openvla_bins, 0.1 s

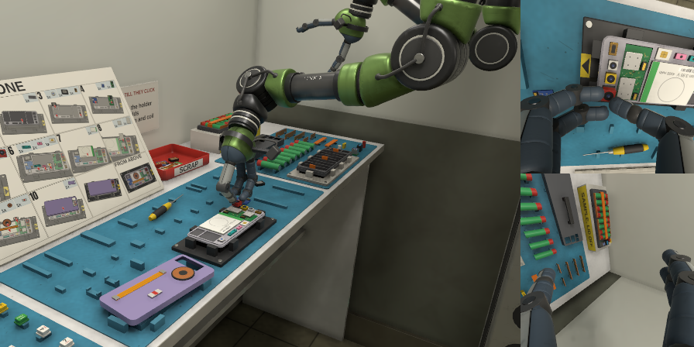R 157 -340 1285, -70 44 56, -52 -86 1, 126, tips 0 -75 146, 12 74 147, -12 74 147. L -52 58 943, -9 97 25, -42 19 -89, 2, tips 0 11 130, 12 -12 131, -12 -5 128. Base. Camera 425, 6 -93 -35

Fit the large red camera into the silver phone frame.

128 128 128 128 128 128 255 128 128 128 128 128 128 128 128 128 128 129 129 128 128 128 0 128 128 128 128 128 128 128 128 128 128 128 128
